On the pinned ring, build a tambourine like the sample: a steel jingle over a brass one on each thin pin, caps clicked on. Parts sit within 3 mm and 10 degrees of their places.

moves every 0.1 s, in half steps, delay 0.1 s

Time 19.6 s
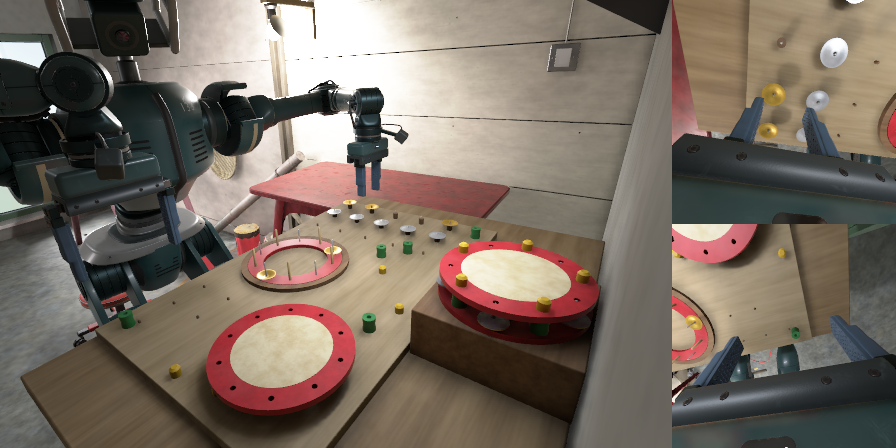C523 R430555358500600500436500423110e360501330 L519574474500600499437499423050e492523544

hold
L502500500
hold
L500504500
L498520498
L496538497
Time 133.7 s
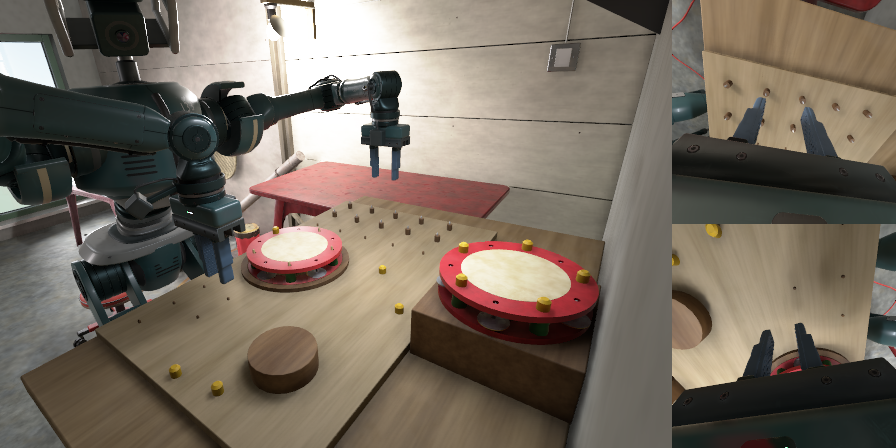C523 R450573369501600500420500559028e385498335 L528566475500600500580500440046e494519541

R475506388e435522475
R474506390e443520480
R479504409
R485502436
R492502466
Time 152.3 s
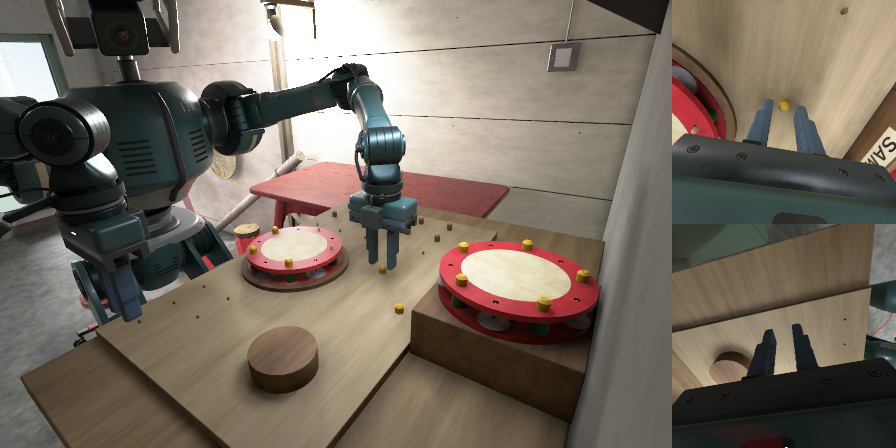C523 R433566343500600500420500560022e360501330 L518587400500600500580500440028e509511471

L500508500
hold
hold
L500500500500500500472
hold
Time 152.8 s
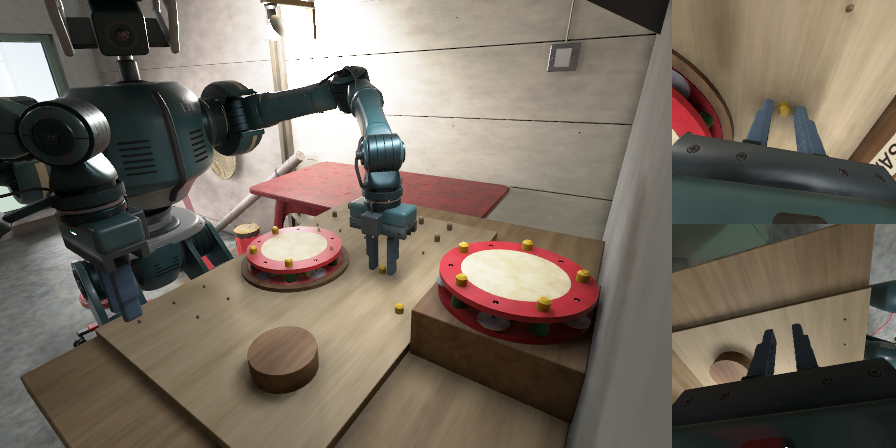C523 R433566343500600500420500560022e360501330 L518588400500600500580500440024e509512471

hold
hold
hold
hold
L500496500
L500482500
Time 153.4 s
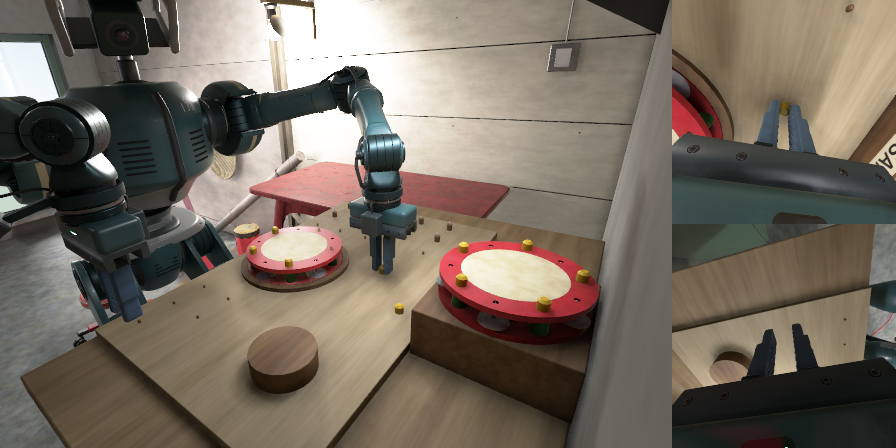C523 R433566343500600500420500560022e360501330 L518588400500600500580500440013e509512471

L497466504
L485448516
L468438531
L449446548
L435464560e498464559
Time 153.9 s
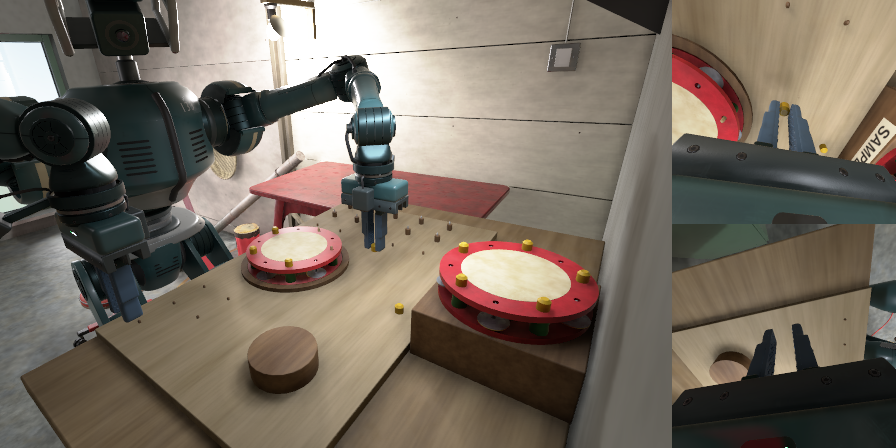C523 R433566343500600500420500560022e360501330 L512575406501600500580499440013e509504479

L430478567
L429484569
L429490569
L430496565502500502500
L442498553
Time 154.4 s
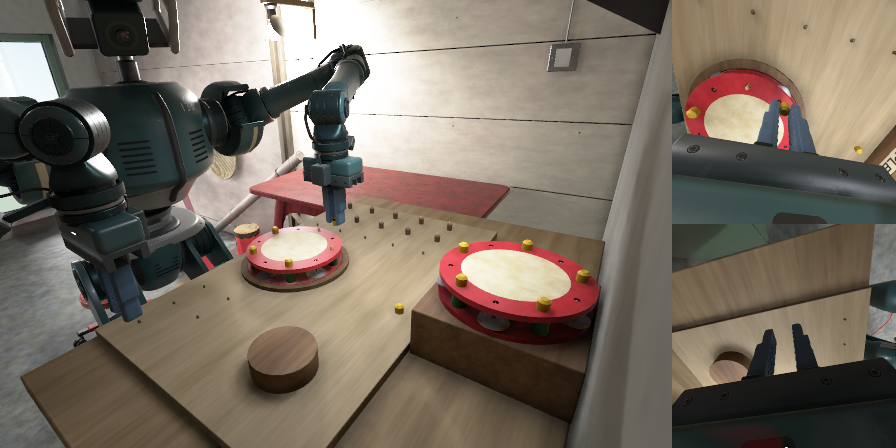C523 R433566343500600500420500560022e360501330 L493571423501600500580499440013e508500495

L459500540e495492528
L478502521
L493500507
hold
hold
L500518500
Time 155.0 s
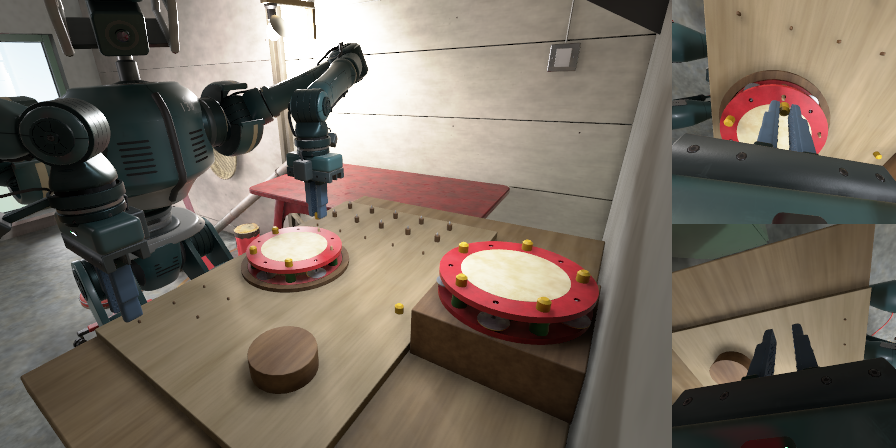C523 R433566343500600500420500560022e360501330 L488571428500600500580500440013e507499499

L500534500
L500534500
L498522500
L500514500
L500512500
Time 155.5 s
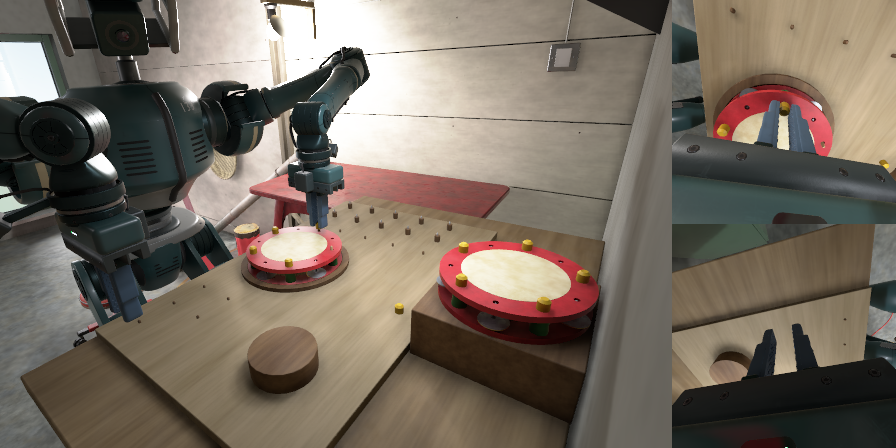C523 R433566343500600500420500560022e360501330 L487577428500600500580500440013e508501497

L500512500
L500510500
L500512500
hold
hold
L502502500
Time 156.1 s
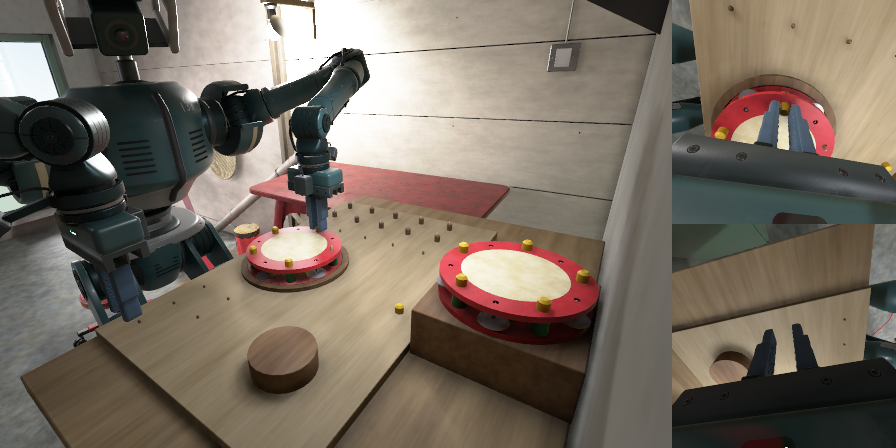C523 R433566343500600500420500560022e360501330 L487578428500600500580500440013e509502497

L500494500
hold
L500494500
hold
hold
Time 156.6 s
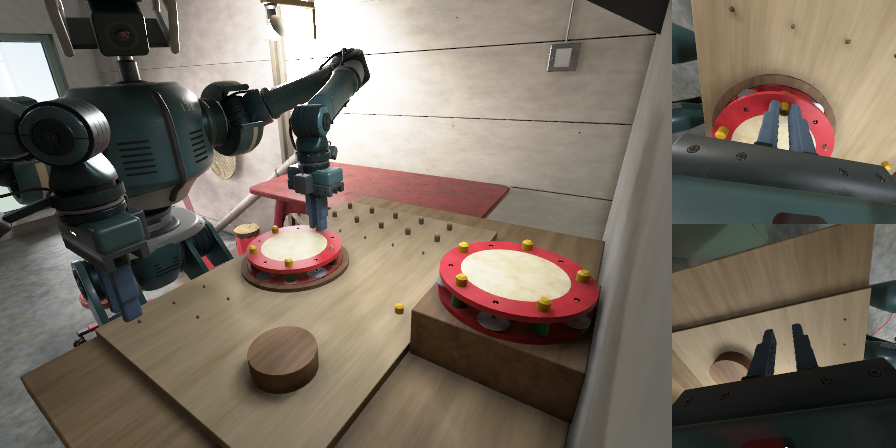C523 R433566343500600500420500560022e360501330 L487577428500600500580500440013e509502497

hold
L500502500
L500506500500500500510
L500506500500500500509
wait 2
L500498500
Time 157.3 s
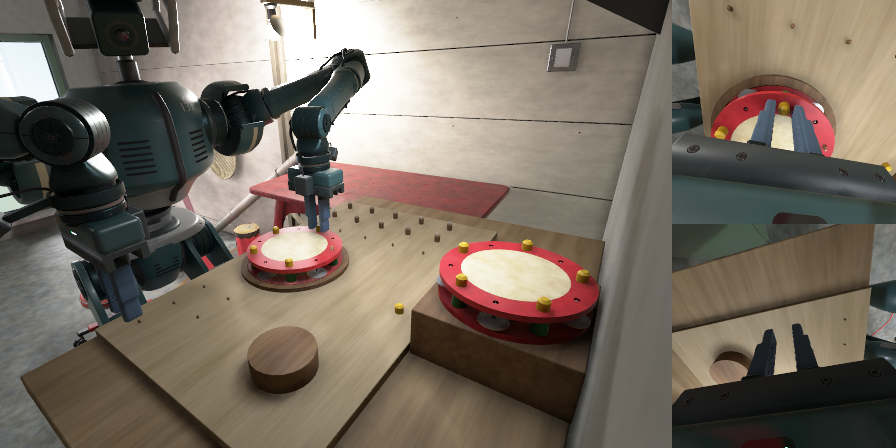C523 R433566343500600500420500560022e360501330 L487578428500600500580500440022e509502497

L500490500
L500480500
L501478496
L504482490500502500506
L515488474500514498500
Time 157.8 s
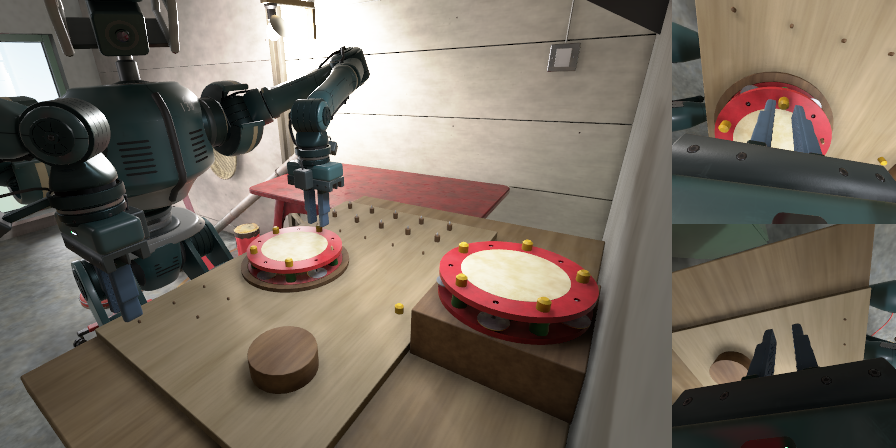C523 R433566343500600500420500560022e360501330 L488574427500600500580500440022e508501497

L526492456501528496500e497490459
L535494439503536494500
L541494430503538492500
L543496426501538492500
L544498424501538494500
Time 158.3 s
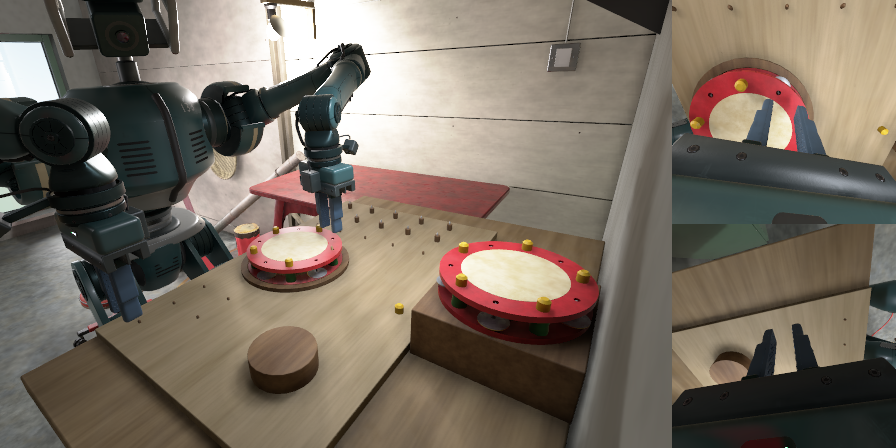C523 R433566343500600500420500560022e360501330 L497572412505600501558498419028e508500483

L544498424501536494500
L544500424501536494500
L544502424501538492500
L542502424501538492500e482512430
L542502424501538492500
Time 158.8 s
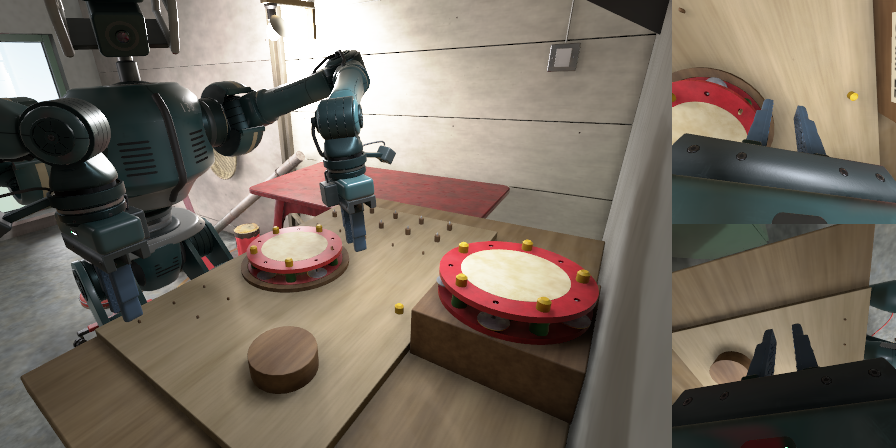C523 R433566343500600500420500560022e360501330 L508573392511599501527498404028e505504465

L544504424501536494500
L544506424501536494500
L543506426501538492500
L535504437501538492500
L526502456501534494500
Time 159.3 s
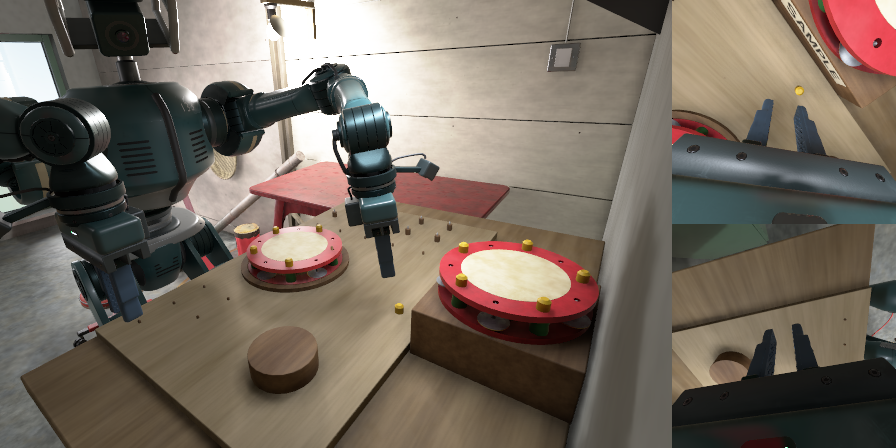C523 R433566343500600500420500560022e360501330 L519574373515599499493500400028e497511447

L514500476501522496500
hold
L502500500
hold
hold
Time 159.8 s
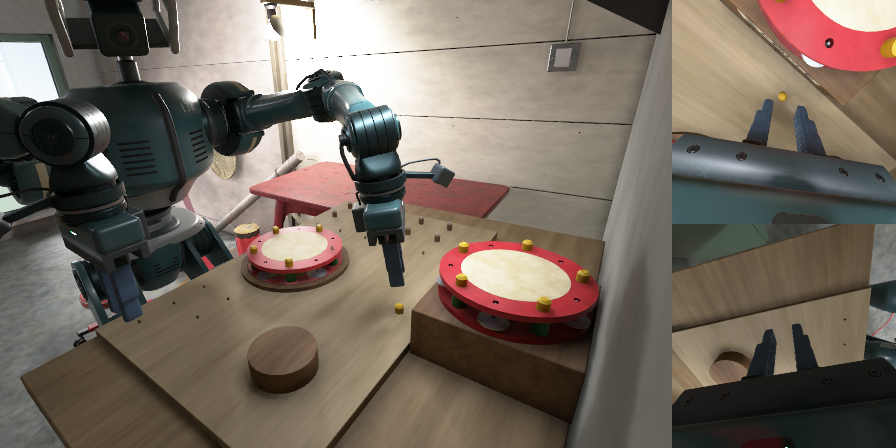C523 R433566343500600500420500560022e360501330 L521574370517599497484500401028e495513444

hold
L502524498
L504548499
L504562501
L502556500
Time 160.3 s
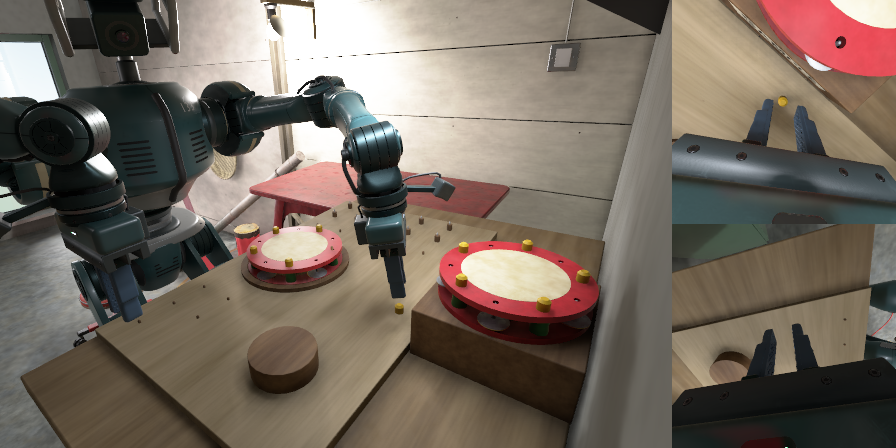C523 R433566343500600500420500560022e360501330 L522582370517599497484500401028e496517443

L500540500
L500522500
hold
L500502500
L500500500500500500472
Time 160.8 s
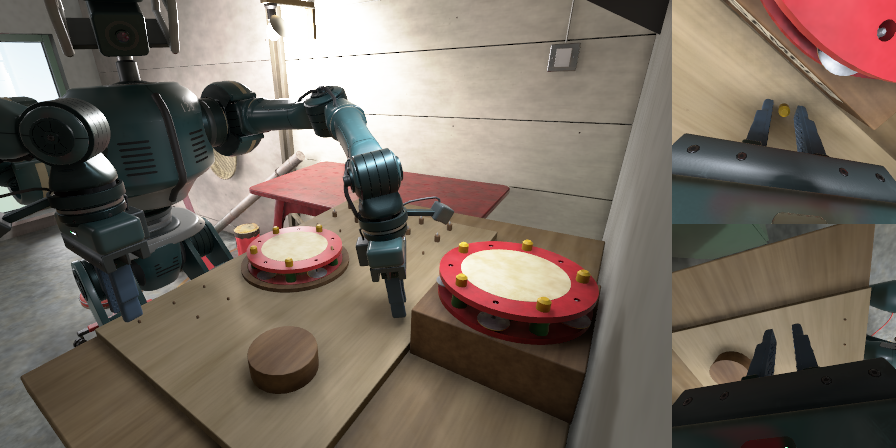C523 R433566343500600500420500560022e360501330 L522588370517599497484500401028e496520443

hold
hold
hold
L500498500
L500484500
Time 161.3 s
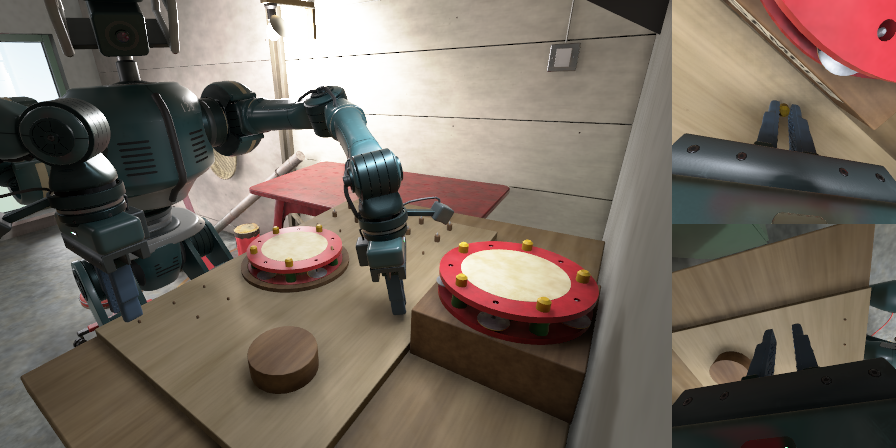C523 R433566343500600500420500560022e360501330 L522588370517599497484500401013e496520443

L497466504
L487446518
L473438536
L455446559e529438568
L442464577
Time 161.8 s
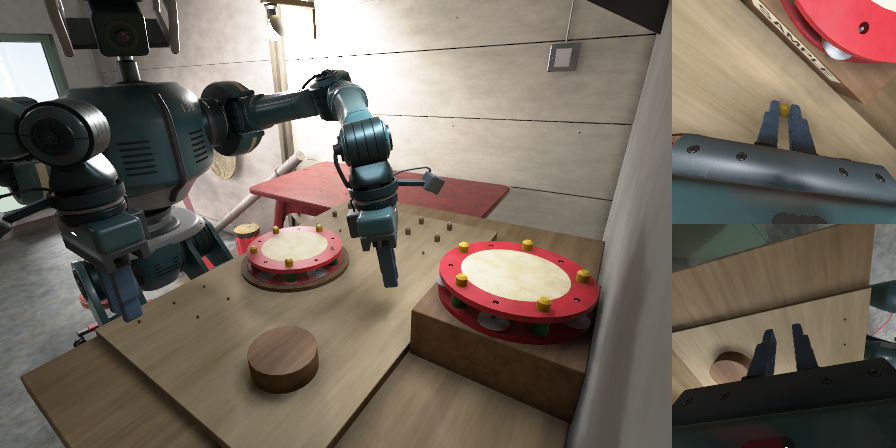C523 R433566343500600500420500560022e360501330 L516575377517598497484500401013e500509452

L436478586
L436486588
L436492588
L439496585
L449498570
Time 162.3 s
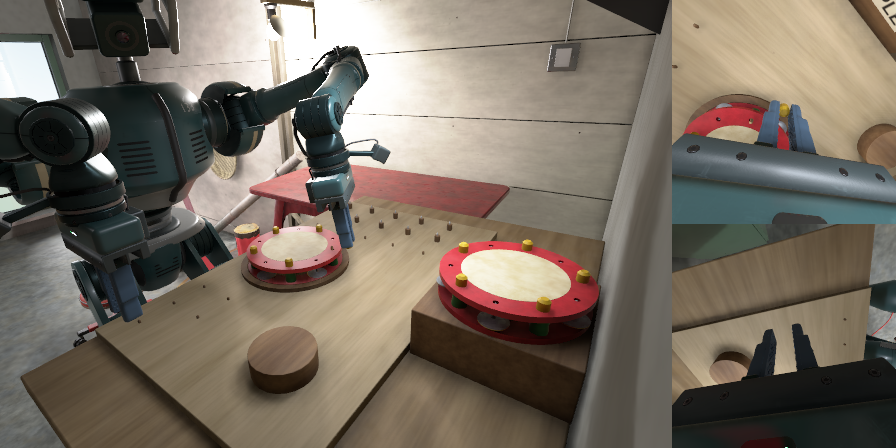C523 R433566343500600500420500560022e360501330 L500571399517598496483499401013e506501473

L463500550e502484535
L481502527
hold
L500500500
hold
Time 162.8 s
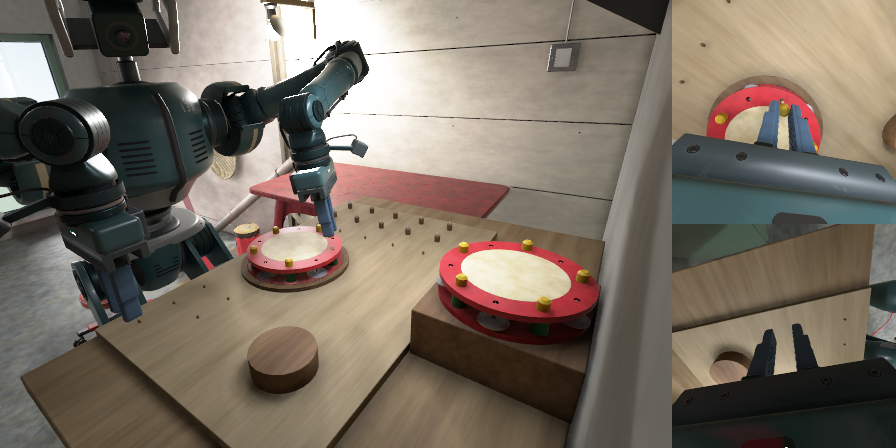C523 R433566343500600500420500560022e360501330 L495571406517599497484500401013e506498477

L500504500
L502518500
L504532501
L504530501
L502522500
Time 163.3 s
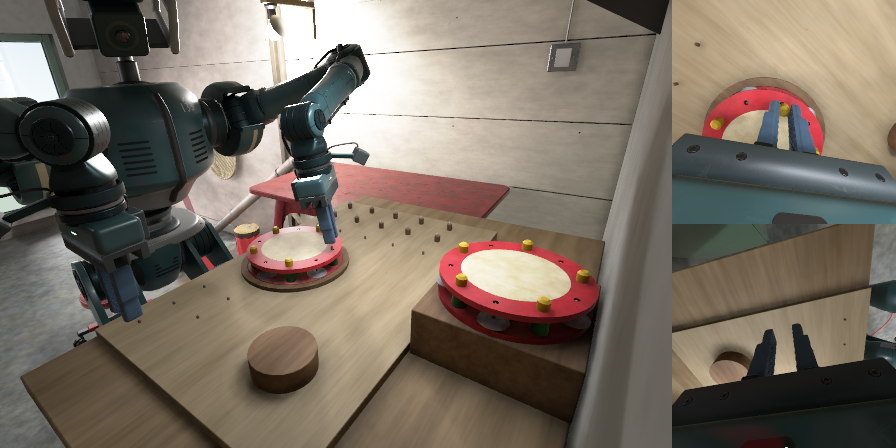C523 R433566343500600500420500560022e360501330 L495576406517599497484500401013e507501477

L500516500
L500514500
L500514500
L500512500
hold
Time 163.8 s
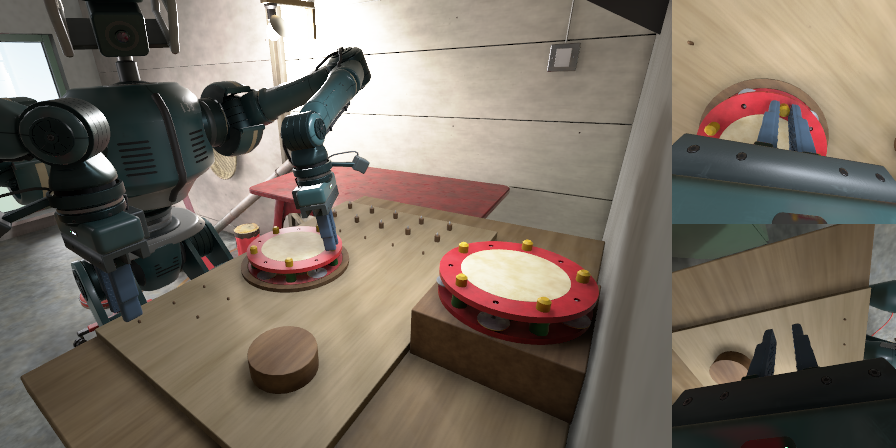C523 R433565343500600500420500560022e360501330 L495578406518598497484500401013e507502476

hold
L500502500
L500496500
L500494500
hold
hold
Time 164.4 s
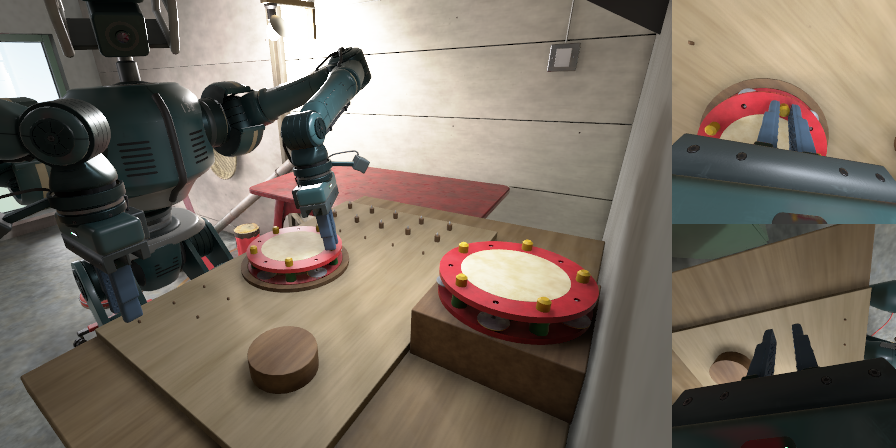C523 R433566343500600500420500560022e360501330 L495578407517599497484500401013e507502476

hold
L500500500
L500504500500500500510
L502504500500500500509
hold
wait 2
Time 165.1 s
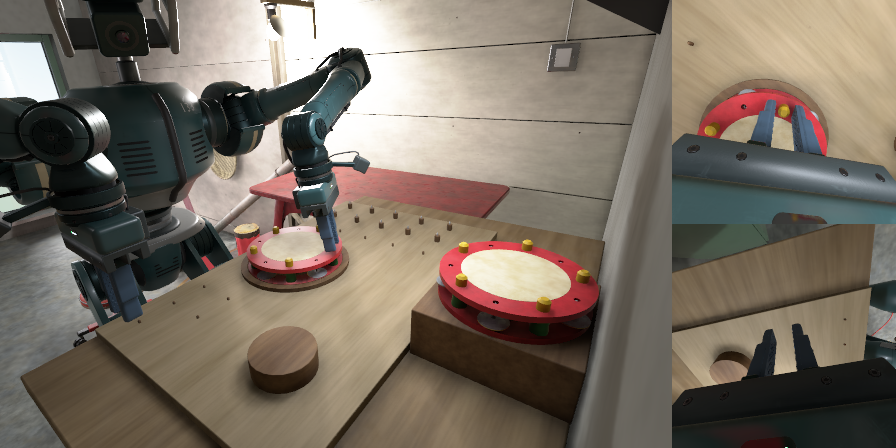C523 R433566343500600500420500560022e360501330 L495578407517599497484500401022e507502476

L498492500
L500482500
L502478502
L507480507500500500538
L522472526
L539460547
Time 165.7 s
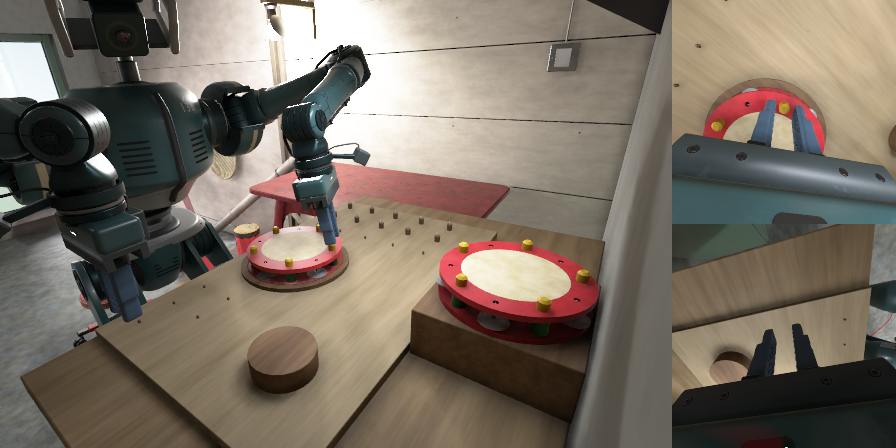C523 R433566343500600500420500560022e360501330 L496573408517599497484500401026e507500480

L554450564e500482583
L562450574e496486593
L566452578e496502595
L562460578e493510588
L552468564500500498500
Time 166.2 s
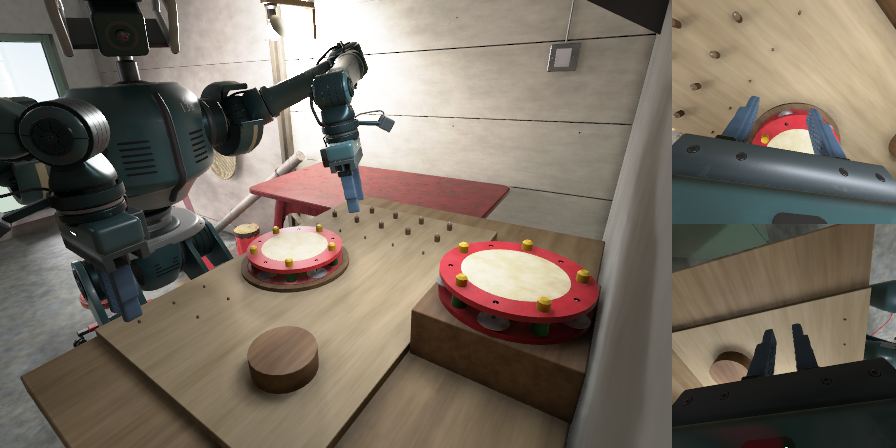C523 R433566343500600500420500560022e360501330 L511561426517599497483499401060e507499504

L537478545
L521488522
L507496507
hold
hold
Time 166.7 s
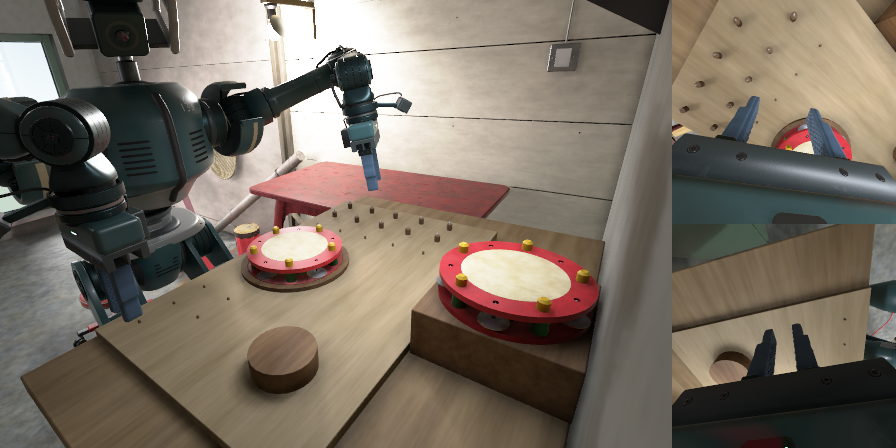C523 R433566343500600500420500560022e360501330 L518557434517598497483500401060e506500511

hold
hold
hold
hold
hold
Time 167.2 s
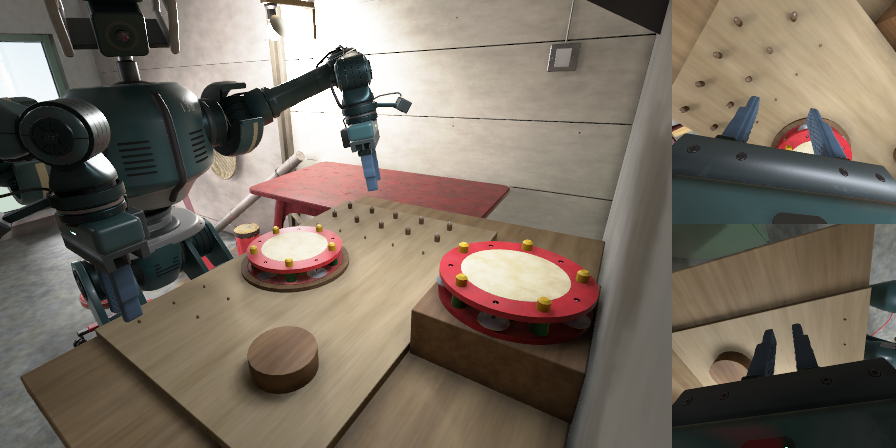C523 R433566343500600500420500560022e360501330 L518557434517598497483500401060e506500511

hold
hold
hold
hold
hold
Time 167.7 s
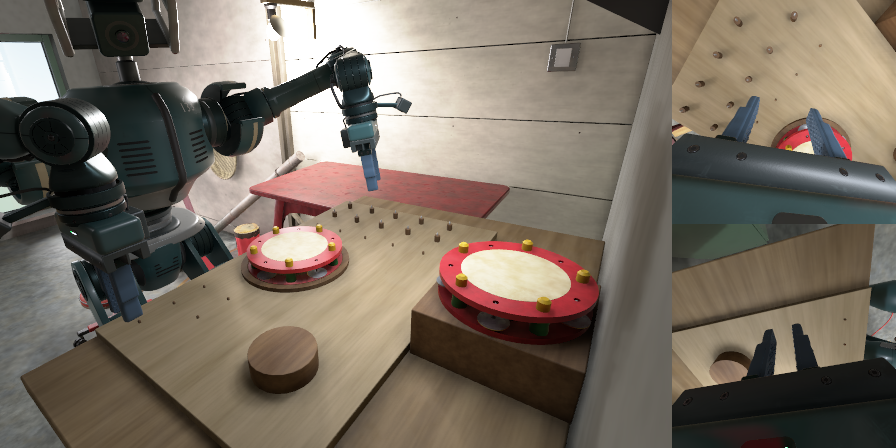C523 R433566343500600500420500560022e360501330 L518557434517598497483500401060e506500511

done
